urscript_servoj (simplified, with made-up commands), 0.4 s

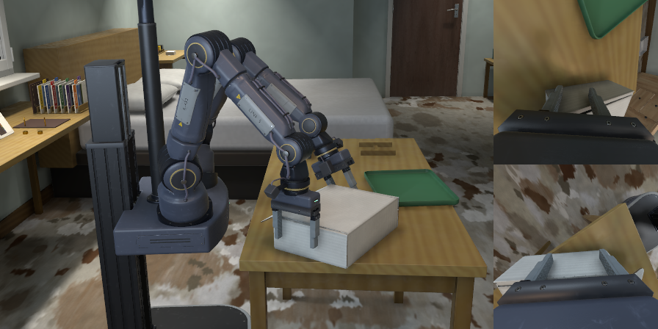R joints -13 18 -50 111 -5 46 -83, 357 -406 52, 0 0 -100, -80 60 0, 91. L joints -55 55 -27 88 16 23 -104, 525 -138 58, 40 -30 -87, 69 -53 50, 51. Torso joints 380. Base. Camera 256 -1703 643, -1 96 -30, 100 0 -4
right: servoj([-0.2355, 0.3087, -0.8658, 1.9306, -0.0814, 0.8085, -1.4536])
right: rq_move(45)
left: servoj([-0.9522, 0.9572, -0.4770, 1.5362, 0.2762, 0.4062, -1.8158])
left: rq_move(138)
set_torso([0.380])
set_base([0.000, 0.000, 0.0000])

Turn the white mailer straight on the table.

right: servoj([-0.2692, 0.3233, -0.7893, 1.9361, -0.1161, 0.8103, -1.5668])
left: servoj([-1.1745, 0.8710, -0.6832, 1.8371, 0.3320, 0.2893, -1.6043])
